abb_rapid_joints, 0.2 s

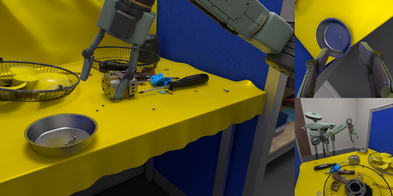R joints -56 106 -65 60 -100 101 114, 264 680 145, 2 37 -93, 5 -93 -37, 60. Torso joints 411. Camera -207 534 307, 92 12 -38, 14 -99 3
MoveAbsJ [-56.4,106.2,-64.8,59.9,-99.5,100.9,113.7], vmax, fine, tool0;
g_MoveTo 59.8;
Set_torso [411.3];

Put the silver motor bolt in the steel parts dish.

Stop;
